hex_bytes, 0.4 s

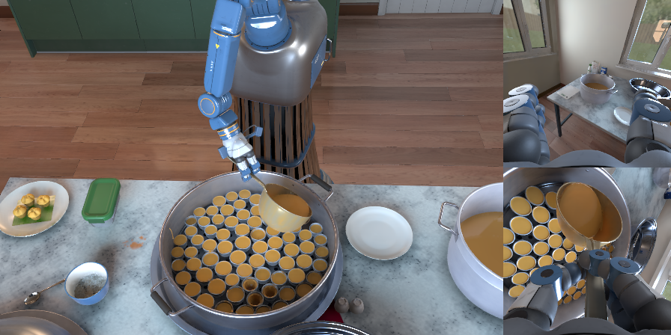R -55 1016 950, 38 80 -46, 36 -58 -73, 0, tips 0 -10 112, 17 0 109, -18 10 114. L 487 756 1442, 43 7 -90, -89 -15 -43, 115, tips 0 72 116, 15 -71 117, -15 -71 117. Camera 1266, -3 72 69, 100 5 0

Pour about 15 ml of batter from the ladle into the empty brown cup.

800800800800800800FFE800800800800800800800800800800800800800800800000800800800800800800800800800
